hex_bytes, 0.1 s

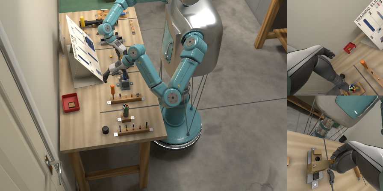R -118 1448 1466, 0 100 0, 84 0 -54, 11, tips 15 35 124, 24 61 125, 6 61 125. L -117 1242 1098, 0 100 0, 99 0 16, 96, tips 15 12 123, 21 -106 124, 4 -106 125. Base. Camera 2375, 2 78 62, 100 -2 0

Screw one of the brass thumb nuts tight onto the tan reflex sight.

7FF7FE815800800800FFF8008137F38007F37F98007F37FF800800800800800800000800800800800800800800800800800800800
